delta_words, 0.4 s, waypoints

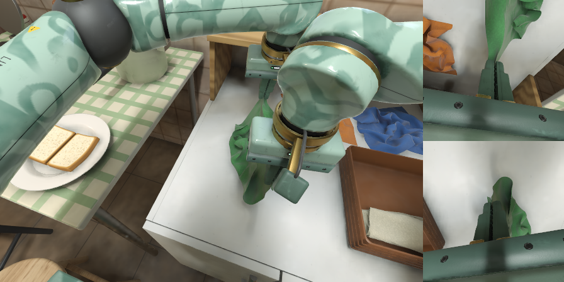R 107 305 158, -1 100 0, -99 -1 17, 2. L 132 306 393, 3 97 23, -99 0 14, 2. Base. Head 19 52. Camera 449, 0 79 62, 100 0 0

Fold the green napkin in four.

R right 6 up 63 near 12 ccw 2 open 1 L right 4 up 64 near 2 ccw 1 open 1 B500500500
